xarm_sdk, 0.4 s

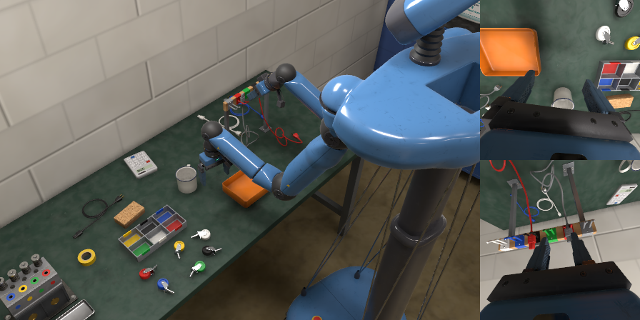R 662 92 352, 66 12 -74, -17 99 1, 42. L 510 384 181, 0 0 -100, 0 100 0, 94. Base. Camera -620 1008 1512, 60 -39 -70, -56 -83 -1
right.set_servo_cartesian([661.8, 91.9, 352.1, 179.0, 41.9, -170.9])
right.set_gripper_position(383)
left.set_servo_cartesian([510.1, 383.9, 181.3, -180.0, 0.0, -180.0])
left.set_gripper_position(850)
base.move(0.0, 0.0, 0.0)

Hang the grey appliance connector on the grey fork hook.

right.set_servo_cartesian([671.9, 109.8, 374.9, 180.0, 49.8, -168.3])
left.set_servo_cartesian([510.2, 383.8, 181.2, -180.0, 0.0, -180.0])
